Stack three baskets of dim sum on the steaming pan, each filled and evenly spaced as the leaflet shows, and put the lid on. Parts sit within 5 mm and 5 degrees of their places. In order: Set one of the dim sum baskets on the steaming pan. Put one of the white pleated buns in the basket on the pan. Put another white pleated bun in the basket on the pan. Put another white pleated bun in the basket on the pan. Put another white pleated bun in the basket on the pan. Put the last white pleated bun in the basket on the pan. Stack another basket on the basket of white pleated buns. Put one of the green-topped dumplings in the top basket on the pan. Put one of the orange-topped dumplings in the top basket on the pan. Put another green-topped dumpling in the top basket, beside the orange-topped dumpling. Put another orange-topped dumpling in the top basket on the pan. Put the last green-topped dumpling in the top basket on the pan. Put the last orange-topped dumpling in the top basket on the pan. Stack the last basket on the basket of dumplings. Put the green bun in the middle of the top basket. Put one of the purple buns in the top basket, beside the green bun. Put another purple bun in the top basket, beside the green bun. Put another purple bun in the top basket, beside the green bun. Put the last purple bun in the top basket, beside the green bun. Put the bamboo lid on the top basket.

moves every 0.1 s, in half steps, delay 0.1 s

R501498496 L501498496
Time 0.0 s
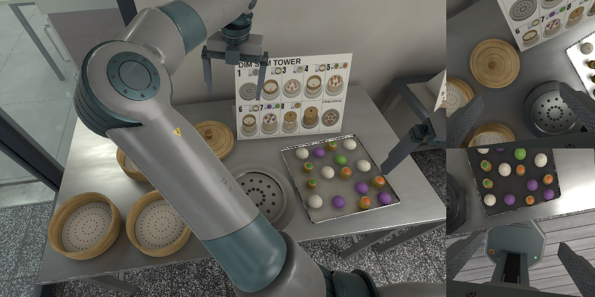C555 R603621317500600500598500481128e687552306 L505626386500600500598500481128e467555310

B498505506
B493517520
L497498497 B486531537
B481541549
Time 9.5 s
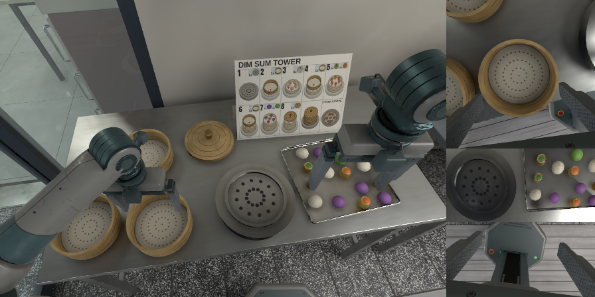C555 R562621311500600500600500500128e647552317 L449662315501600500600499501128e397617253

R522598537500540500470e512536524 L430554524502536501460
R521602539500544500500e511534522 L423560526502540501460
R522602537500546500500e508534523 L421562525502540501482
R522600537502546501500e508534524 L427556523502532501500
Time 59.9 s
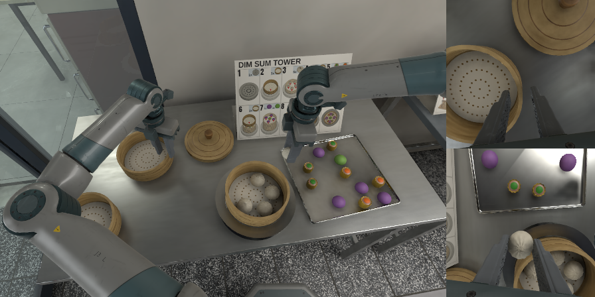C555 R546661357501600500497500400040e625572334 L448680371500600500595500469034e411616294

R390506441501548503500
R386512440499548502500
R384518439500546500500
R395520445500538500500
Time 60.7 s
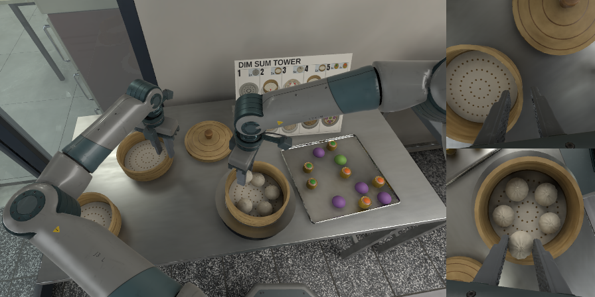C555 R512665340501600500454500411040e592570327 L447680371500600500595500469034e412617294

hold
hold
hold
R501526498
R503554499
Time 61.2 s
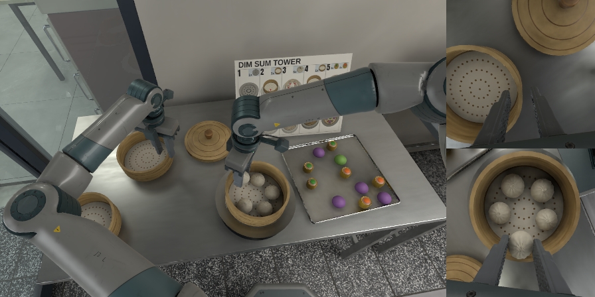C555 R511666340500600500453500412040e591570327 L448680371500600500595500469034e412617294

R503580497
R503584499e479542515
R501570496
R501548498500500500510
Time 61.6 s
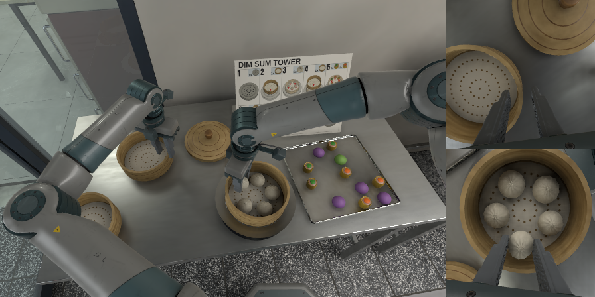C555 R511676340500600500453500412040e589575329 L448680371500600500595500469034e411617294

R501526496500500500504
hold
R503502499502500501497
R503500499502500501509
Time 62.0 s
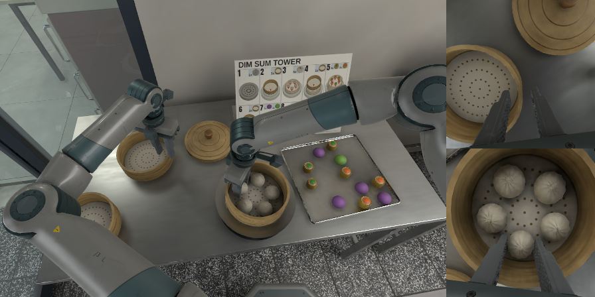C555 R511683339501600500453500412044e587578330 L448680371500600500595500469034e411616294

R503498499
hold
hold
R503468499 L503518499
R503436499 L503540499
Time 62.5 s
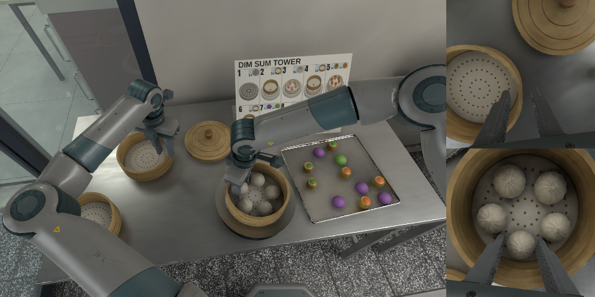C555 R511683340500600500453500412053e587578330 L448680371500600500595500469034e411616294

R506398500500498500500 L501558498
R515380500500496500491 L501562498
R546384503500492500500 L501550498
R582404509500488500500 L503536499
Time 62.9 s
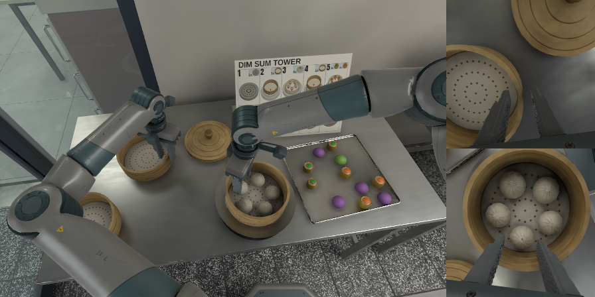C555 R511673340500600500454501411053e590572328 L448686372500600500595500469034e411620294

R615434513498484499500e612462506 L503520499
R635462519498482499500e626474509 L505508498500500500466
R641488519498480499500e629490512
R643508520500480500500e629504512
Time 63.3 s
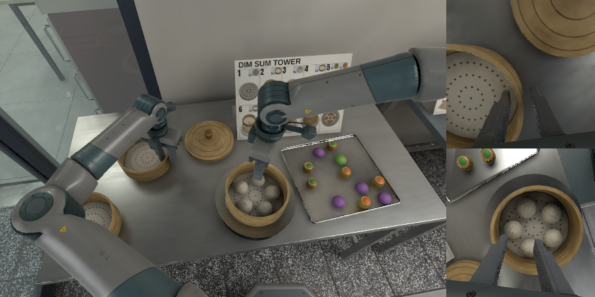C555 R524658342500600501460501408044e607564328 L448693372500600500595500469034e411622294

R641526519500480500500e626516513 L501498498
R636542520498480499500e618526512
R625564515498480499500e604540515
R613584514499482497500 Le504494506
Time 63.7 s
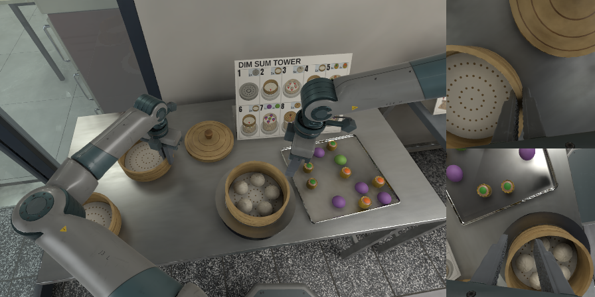C555 R549660346499600501472500404044e629564329 L448693372500600500595500469007e411622294

R598602513501482498500
R585610512501484498500
R571602511500486500500
R555586509
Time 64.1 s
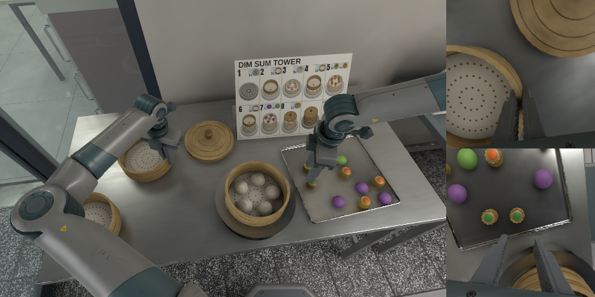C555 R566676349500600500482500402044e642573332 L448693372500600500595500469007e411621294

R535554505
R517528500
hold
hold
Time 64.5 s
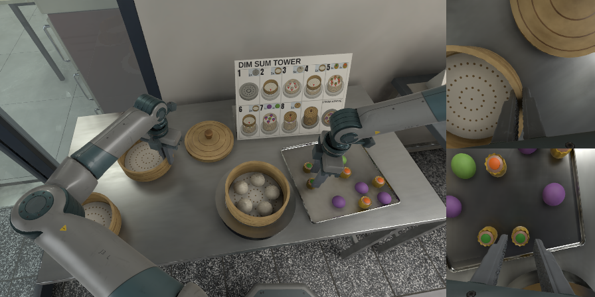C555 R573687350500600500486500401044e647580334 L448693372500600500595500469007e411621294

hold
L503466497
L507434492
L524402477
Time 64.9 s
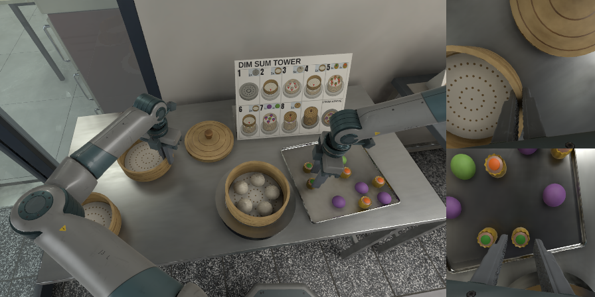C555 R573687350500600500486500401044e647580334 L448691371501600500595499469007e411620294

L546388456
L569398435499502502500
L586412420
L600430411499504502500e500470496
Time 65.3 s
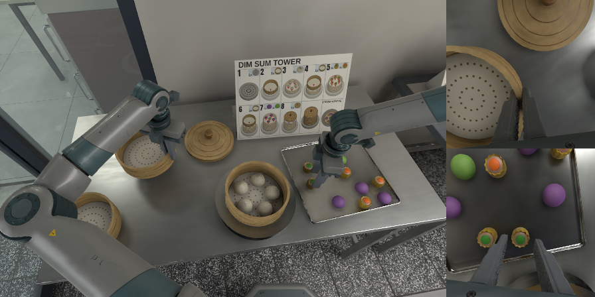C555 R573687350500600500486500401044e647580334 L455675365500600500595500469007e410615292

L609440410e508468507
L617444417e515468521
L624446426498504499500e529466540
L631446440e544462558
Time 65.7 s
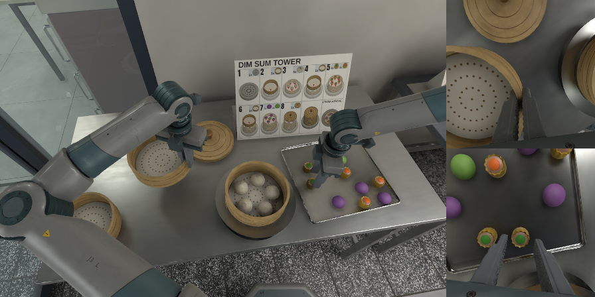C555 R573687350500600500486500401044e647580334 L470666353500600501595501468007e411611292

L637448453e557458572
L642452462498504499500e570458584
L645458465e581456588
L647468461500504500500e590454587
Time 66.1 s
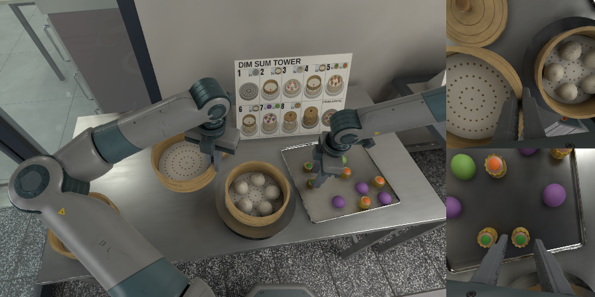C555 R573687350500600500486500401044e647580335 L494657344500600500594500466007e419604302

L646478457
L645492450
L642502445500502500500
L642512440500504500500
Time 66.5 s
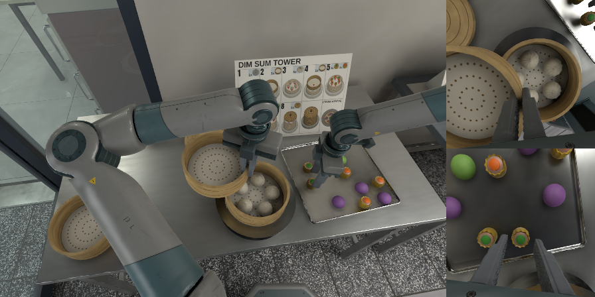C555 R573687350500600500486500401044e647580335 L517654337500600500594500465007e433597316

L636520438
L622522443
L599520451
L563512467
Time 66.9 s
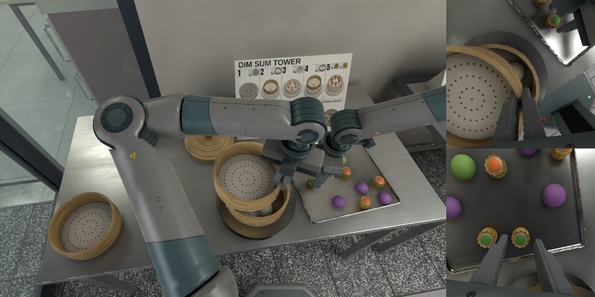C555 R573687350500600500486500401044e647580335 L538657328500600500593500464007e452593328

L533506481
hold
hold
hold
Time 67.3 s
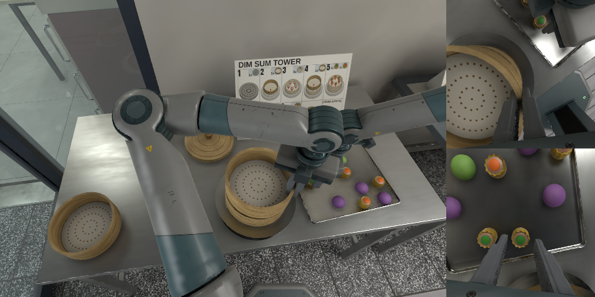C555 R573687350500600500486500401044e647580335 L544659325500600500593500463007e460593332

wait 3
L498498499
hold
hold
L499500497e500498500
L500504500
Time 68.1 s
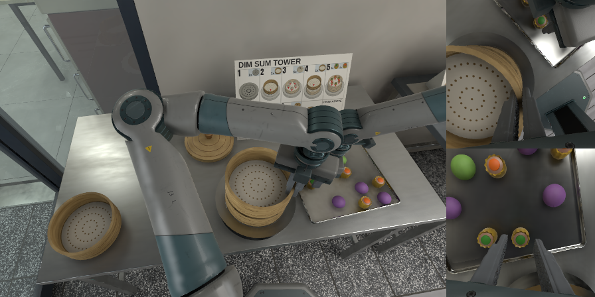C555 R573687350500600500486500401044e647580334 L544659325500600500593500463007e460593332

L500508500
L500510500
L500512500
L500512500
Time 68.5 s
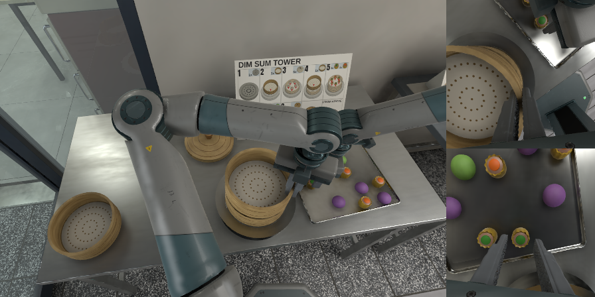C555 R573687350500600500486500401044e647580335 L544660326500600500593500463007e459593332

L500512500
L500512500
L501512498500500500523
L501508498
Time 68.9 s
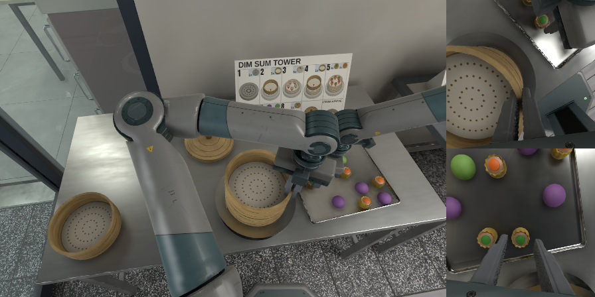C555 R573687350500600500486500401044e647580335 L544663326500600500593500463007e459595332

hold
hold
hold
hold
R501524498
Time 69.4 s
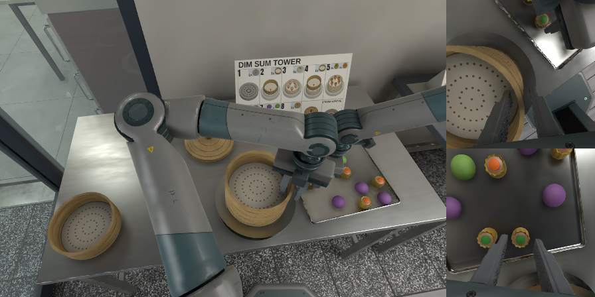C555 R573687350500600500486500401044e647580335 L544664326500600500593500463030e459595333

R501550498500498500497
R501560498
R499550497500500500497e488530515
R499530497e488516508
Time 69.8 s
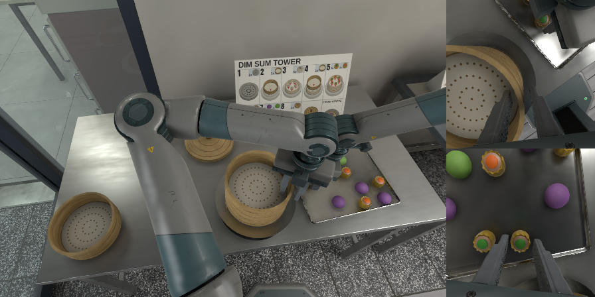C555 R573693350500600500486500401041e646584336 L544664326500600500593500463030e459596333

hold
R501504498502500501500
R501498498502500501497
hold
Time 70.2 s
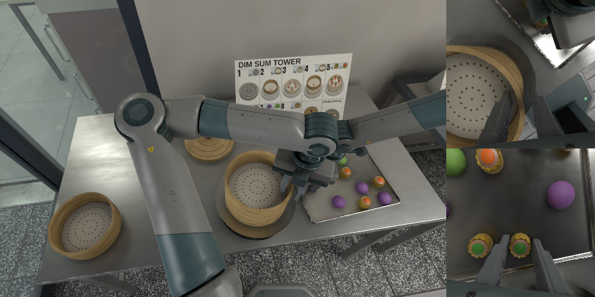C555 R573697350500600500486500401038e645585337 L544664326500600500593500463030e459596333

R501498498500500500497
hold
hold
hold
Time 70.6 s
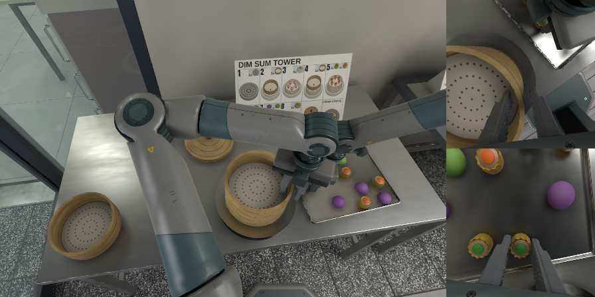C555 R573697350500600500486500401033e645585337 L544664326500600500593500463030e459596333

R501470498500500500497 L501468498
R501440498500500500496 L499436497
R496402499500498500508 L492398499502504501500
R490380494500494500500 L479380498500510500504
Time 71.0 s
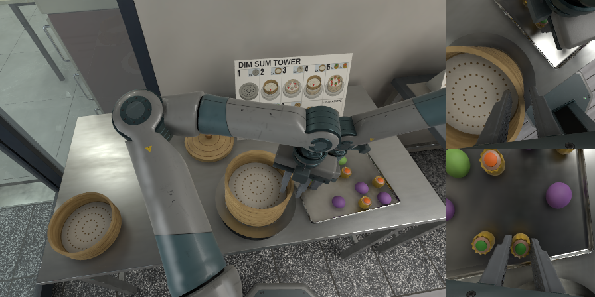C555 R573692350500600500486500401031e646583336 L544658326500600500593500463030e459593332

R478368491500492500508e499434470 L446388500500516500500
R467366487500490500500e487432469 L411412503500520500500
R453368483501488498500 L381450507499522502500
R443372480501488498500 L364484506499524502500e381534431
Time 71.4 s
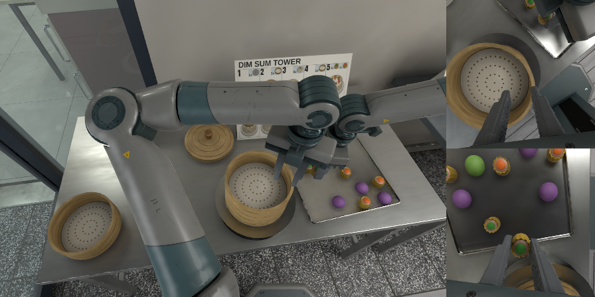C555 R570671349500600500490500400030e647573331 L535641327501600500590500456034e452586326

R435376479500486500500 L358510506499524502500e379550426
R430382476498486499500 L358524506500526500500e380560418
R414396472498486499500 L358528506501526503500
R400416469500486500500 L360530507501528503500
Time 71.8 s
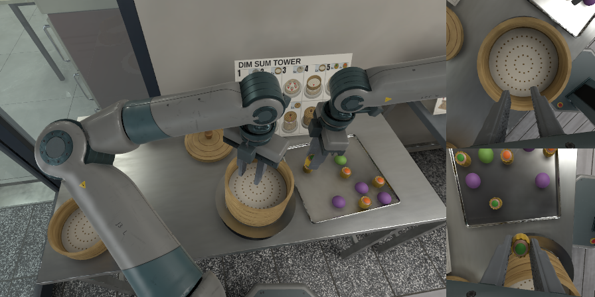C555 R559651346500600500498500400030e640563327 L512643328501600500582499443034e433592313

R385446465500486500500 L357532508501528503500
R375470463499486502500e386492500 L358532506499528502500
R371494462499486502500 L359530509499528502500
R369510461501486503500 L360530507501528503500
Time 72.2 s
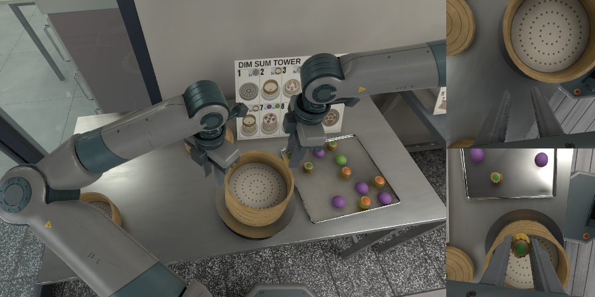C555 R540643341501600500506500400030e625559326 L488648330501600500572499431034e416603298

R369522461501488503500 L360530507502528501500
R373526463501488503500 L360530507501528503500
R388526467 L360530507501528503500
R410524471 L360530507501528503500
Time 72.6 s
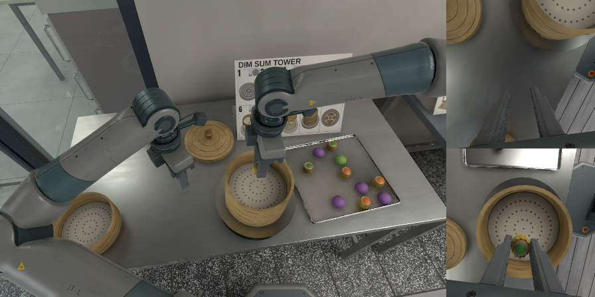C555 R519646335501600500513500401030e604561325 L465653331501600500561499420034e405611280

R445516480 L360530507501528503500
R475508488502498501500 L360530507501528503500
R493500495 L361532509501528503500
L361536509501528503500
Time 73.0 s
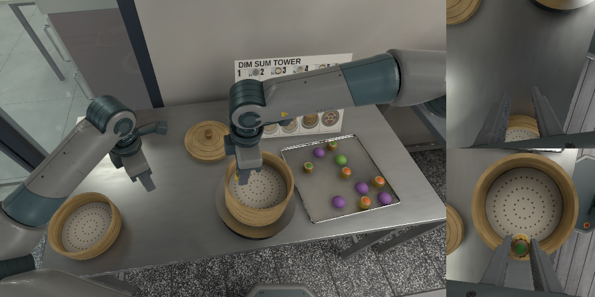C555 R509649332500600500514500401030e593565324 L442659332501600499547499412034e399617266

L361542509502528501500
L363546508502526501500
L365550509502526501500
L365552509501524503500
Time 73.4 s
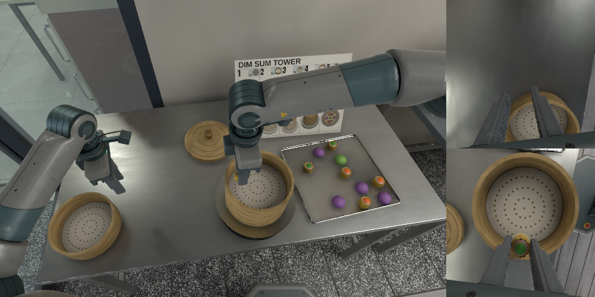C555 R509649332500600501515501401030e593565324 L419666334501600499533499406034e397619256

L367554510503524503500
L370556509503522503500
L385550508503518503500
L407542506501512503500
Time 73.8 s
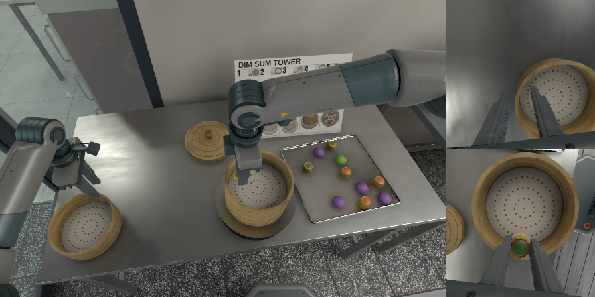C555 R509649332500600501515501401030e593565324 L397675335501600499520499402034e397621251

L442526505
L473512504
hold
hold
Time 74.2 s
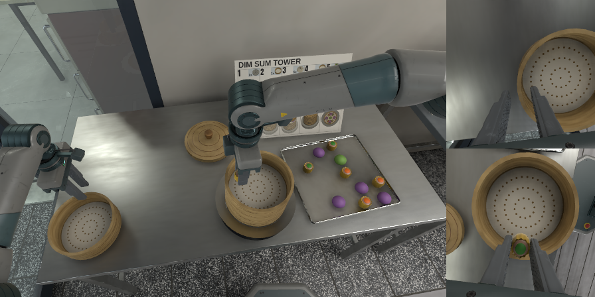C555 R509649332500600501515500401030e593565324 L387680336501600499516499401034e397622252

hold
hold
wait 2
L504496500
hold
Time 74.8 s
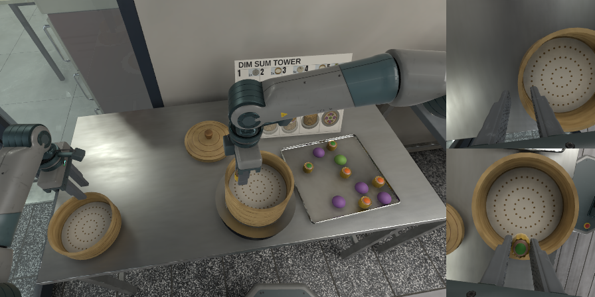C555 R509649332500600501515500401030e593565324 L387680336500600500516500401034e397622252

hold
hold
R501526496
R501554496
R501580496
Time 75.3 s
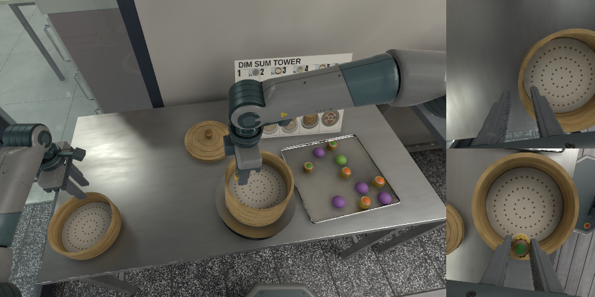C555 R509649332500600501515501401030e593565325 L387680336500600500516500401034e397622252

R501584498499500502500
R503570499
R503550499499500502510
R503526499500500500504
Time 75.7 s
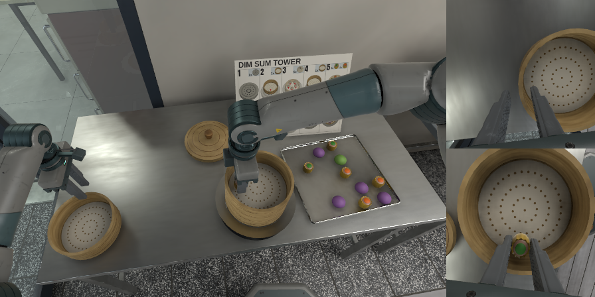C555 R509662332500600500515500401030e591571328 L387680336500600500516500401034e397622252

R501510496500500500503
R501502496
hold
hold
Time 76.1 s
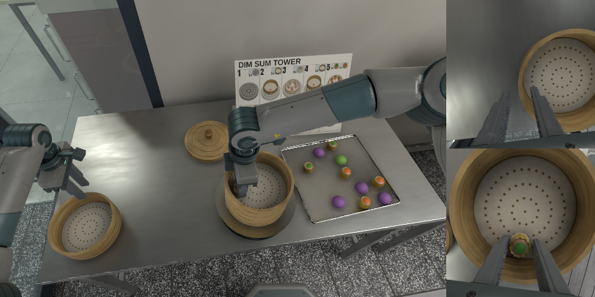C555 R509666332500600500514500401040e591573329 L387680336500600500516500401034e397622252

R503498499
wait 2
R503468499
R503436499
R510400502502498501500e514456480
R524386505500494500505e528450479
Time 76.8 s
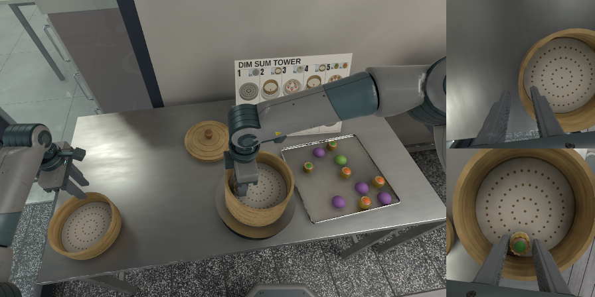C555 R509664332500600500514500401040e592571328 L387680336500600500516500401034e397622252

R557394514500490500500
R591416525500486500500
R620448535500482500500
R633476540500480500500
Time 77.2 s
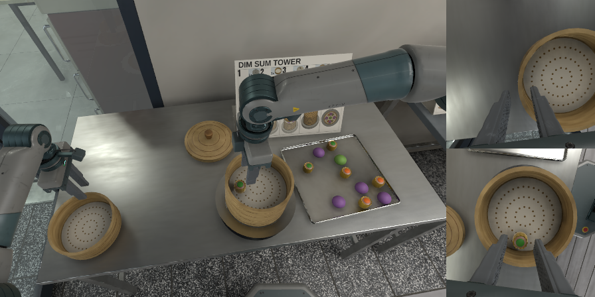C555 R516646334500600500519500402045e600563326 L387680336500600500516500401034e397622252

R637500539498480499500
R637518539499480497500e620520517
R635532539501478498500e616528516
R633542540501478498500e615534513
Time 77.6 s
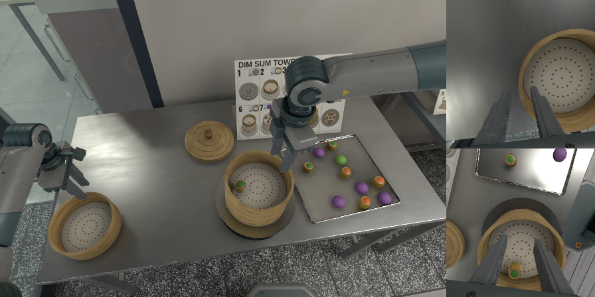C555 R537644341499600500530500405045e622564329 L388680336500600500516500401034e397622252

R630550536500478500500e613542513
R628558536498478499500e610548509
R624564534500478500500
R620570533501478498500
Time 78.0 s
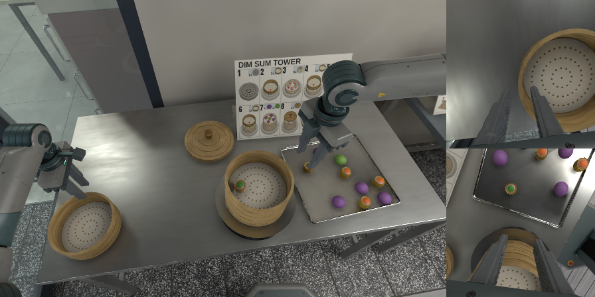C555 R556650347499600500540500408045e641569331 L387680336500600500516500401034e397621252

R617576529501478498500
R616582529501478498500
R614586528500480500500e589564492
R612588527500480500500
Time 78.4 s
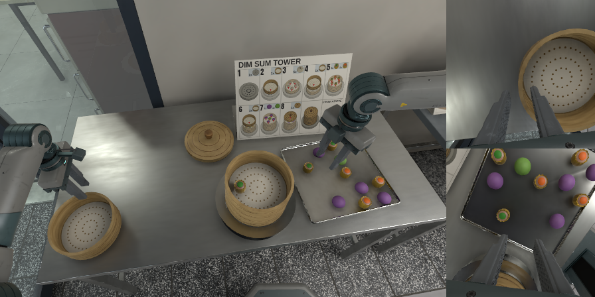C555 R578664353500600500553500415045e659579331 L387680336500600500516500401034e397622252

R610590526500480500500
R606588525501482498500
R594578522501486498500
R577564518
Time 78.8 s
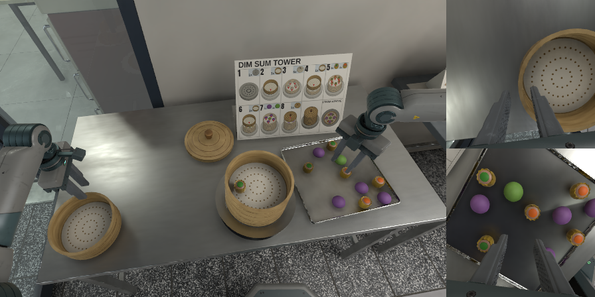C555 R595679358499600500562500422045e673590328 L388680336500600500516500401034e397622252

R549540511
R526520504500498500500
hold
hold
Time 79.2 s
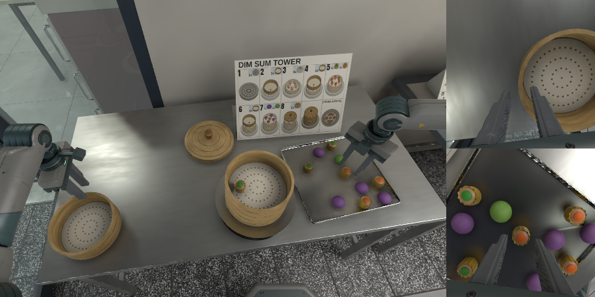C555 R605687361500600500565500424045e680596326 L388680336500600500516500401034e397622252

hold
R503526499e493506506
R501550498500500500497e489522513
R501560498
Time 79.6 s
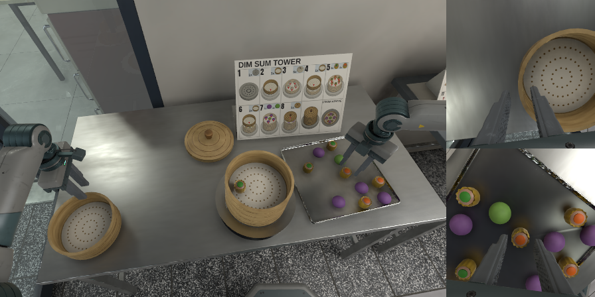C555 R605688361500600500565500424045e680597326 L387680336500600500516500401034e397622252

R501550498
R501530498502500501497
hold
R501502498
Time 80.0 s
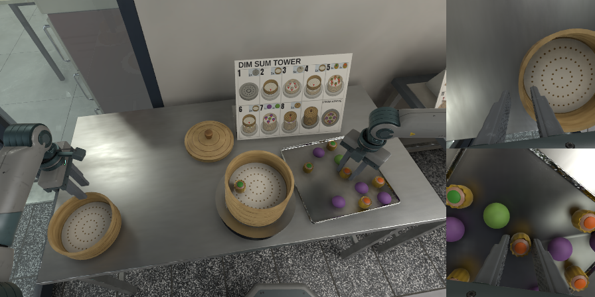C555 R605697361500600499565500424039e679601328 L387680336500600500516500401034e397622252

R503498499500500500497
hold
R503498499500500500497
hold
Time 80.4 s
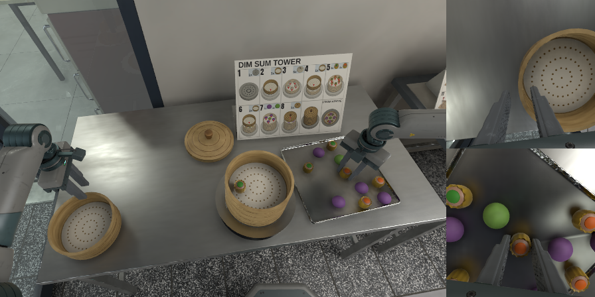C555 R605697361500600500565500424033e679601328 L387680336500600500516500401034e397622252

R501498498502500501497
hold
R501498498500500500500
hold
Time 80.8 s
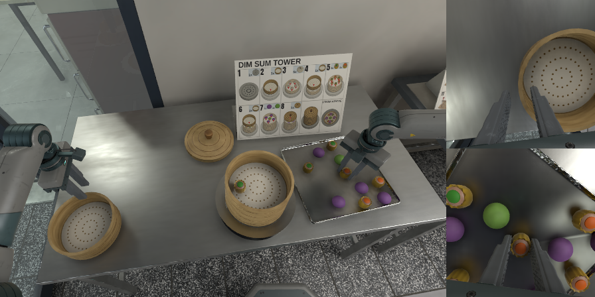C555 R605697361500600500565500424032e679601328 L387680336500600500516500401034e397622252

hold
R503500499500500500497
R503500499500500500496
R503498499500500500508
